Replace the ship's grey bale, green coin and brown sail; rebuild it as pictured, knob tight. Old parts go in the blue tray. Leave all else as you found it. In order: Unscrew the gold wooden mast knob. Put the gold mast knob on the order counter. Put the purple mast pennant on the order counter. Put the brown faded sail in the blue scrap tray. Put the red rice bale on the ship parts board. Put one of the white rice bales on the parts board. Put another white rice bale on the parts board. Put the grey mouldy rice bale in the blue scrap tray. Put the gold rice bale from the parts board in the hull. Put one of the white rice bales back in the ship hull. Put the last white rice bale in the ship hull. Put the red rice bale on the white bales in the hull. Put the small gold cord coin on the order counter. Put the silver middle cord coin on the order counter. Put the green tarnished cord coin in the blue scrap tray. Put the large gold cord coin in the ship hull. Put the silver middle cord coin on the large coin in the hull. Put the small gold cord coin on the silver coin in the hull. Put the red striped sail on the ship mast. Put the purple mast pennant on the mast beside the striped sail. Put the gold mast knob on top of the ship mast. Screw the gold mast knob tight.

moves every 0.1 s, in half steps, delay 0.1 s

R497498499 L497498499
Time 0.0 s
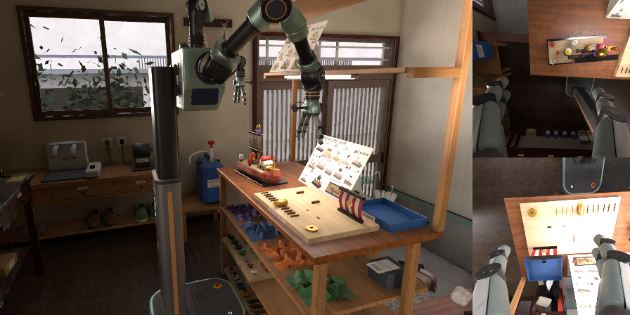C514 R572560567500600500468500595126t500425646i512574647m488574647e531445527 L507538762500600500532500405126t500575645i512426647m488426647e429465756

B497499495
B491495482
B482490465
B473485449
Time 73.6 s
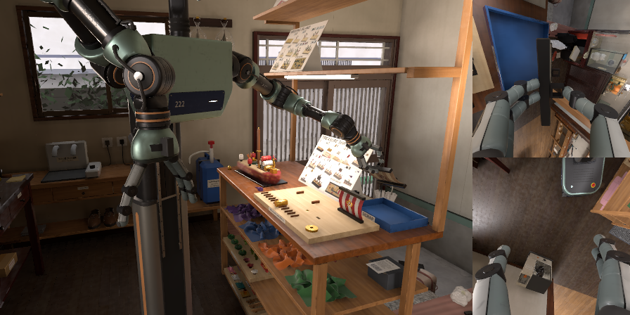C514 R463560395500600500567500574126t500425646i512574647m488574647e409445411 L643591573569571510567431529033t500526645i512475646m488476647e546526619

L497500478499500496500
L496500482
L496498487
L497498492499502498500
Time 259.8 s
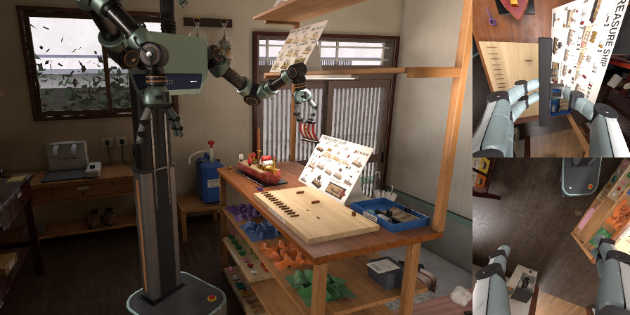C514 R446544506500600500558500581126t500425646i512574647m488574647e391430517 L582552665525597504590476536033t500525645i512475646m488475647e511525721

B443520571
B448518564
B458515552
R498500494 B468512540
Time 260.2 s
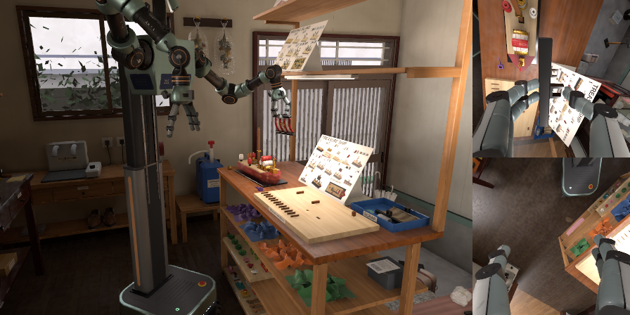C514 R456544534500600500541500591126t500425646i512574647m488574647e400430534 L558552717523597508581476553033t500525645i512475646m488475647e480525755

B480508526
B492504512
hold
hold
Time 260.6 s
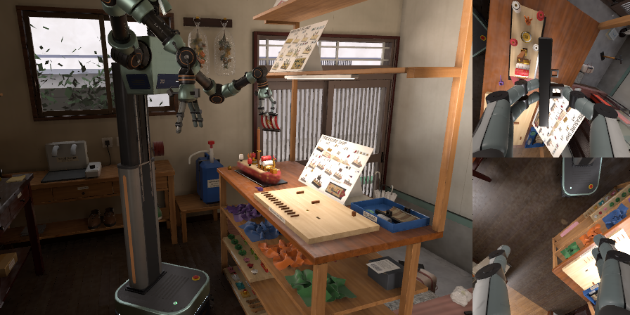C514 R458544544500600500535500594126t500425646i512574647m488574647e403430538 L548552733523597510578476558033t500525645i512475646m488475647e472526763

hold
hold
hold
hold
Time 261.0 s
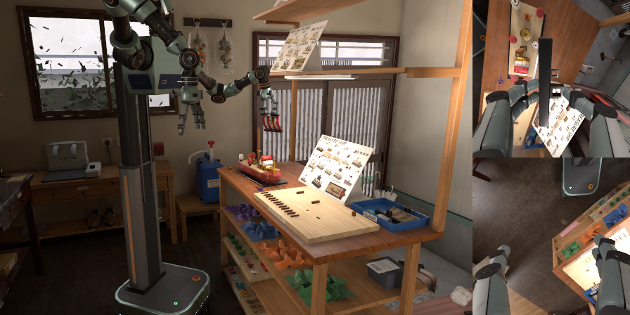C514 R459545542500600500535500594126t500425646i512574647m488574647e402430538 L550552731523597510578476558033t500525645i512475646m488475647e472525764

L496498501
hold
hold
L503488509498506501500
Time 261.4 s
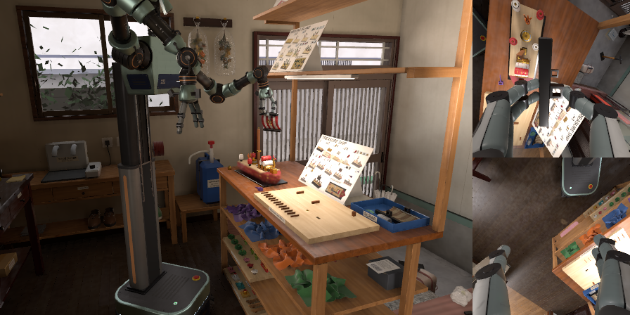C514 R459545543500600500535500594126t500425646i512574647m488574647e402430538 L549552732523597510578476558033t500525645i512475646m488475647e472525763

L506476525495512504500
R493496504 L509468539491516505500
L513466544489518506500
L513470538491516505500
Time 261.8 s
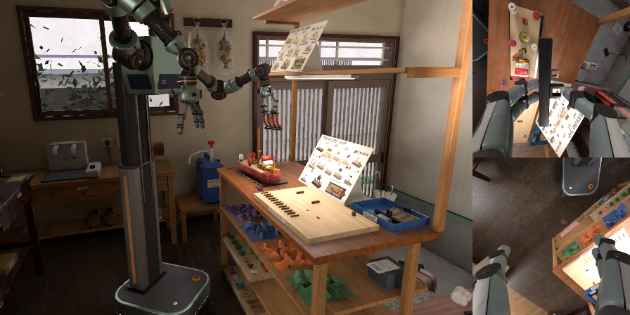C514 R459545543500600500535500594126t500425646i512574647m488574647e402430538 L552548737521598504583480552033t500525645i512475646m488475647e473516770

L511476526492514503500
L506488511
hold
L496496499
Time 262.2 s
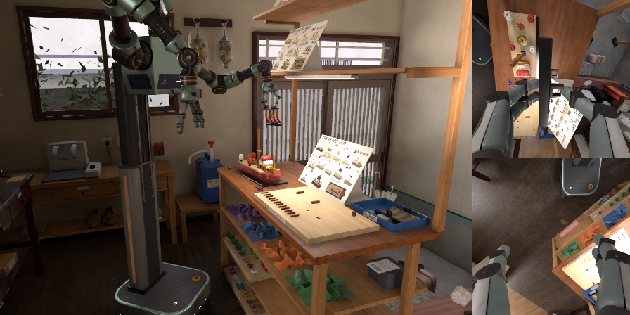C514 R459545543500600500535500594126t500425646i512574647m488574647e402430538 L554544742518598498588484546033t500525645i512475646m488475647e473512772

hold
B499499500
B496491499
B491479496
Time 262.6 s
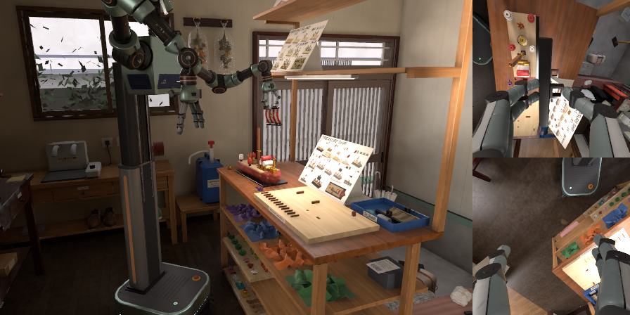C514 R458545543500600500535500594126t500425646i512574647m488574647e401430537 L554544742519598499587484546033t500525645i512475646m488475647e472511772

B487470495
B487471495
B492482497
hold
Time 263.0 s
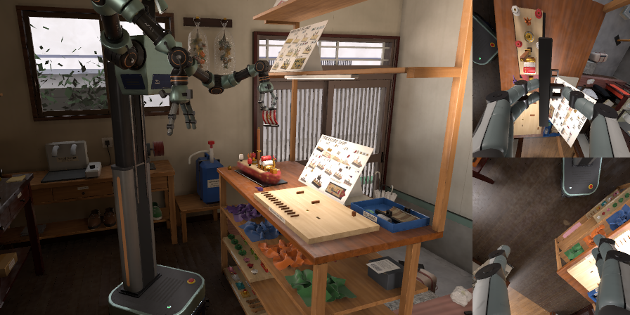C514 R448545532500600501536499593126t500425646i512574647m488574647e391430528 L545543730519598499588484545033t500525645i512475646m488475647e465511763

hold
L519516525497500503500
hold
L494496496
